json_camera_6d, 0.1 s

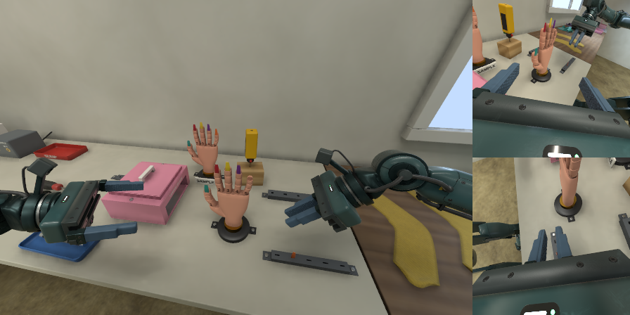R 124 132 394, -70 54 47, 17 -52 84, 17. L -212 98 367, 92 2 38, 32 50 -80, 110. Base. Camera 477, 0 -85 -53
{"right": {"position": [0.124, 0.132, 0.394], "rotation": [-0.698, -0.665, -0.266, 0.171, -0.516, 0.839], "gripper": 0.017}, "left": {"position": [-0.212, 0.098, 0.367], "rotation": [0.211, -0.863, -0.459, 0.322, 0.504, -0.801], "gripper": 0.110}, "base": [0.000, 0.000, 0.000]}

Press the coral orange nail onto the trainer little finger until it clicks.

{"right": {"position": [0.142, 0.180, 0.413], "rotation": [-0.698, -0.664, -0.268, 0.170, -0.518, 0.838], "gripper": 0.020}, "left": {"position": [-0.212, 0.098, 0.367], "rotation": [0.211, -0.864, -0.458, 0.323, 0.504, -0.801], "gripper": 0.110}, "base": [0.000, 0.000, 0.000]}
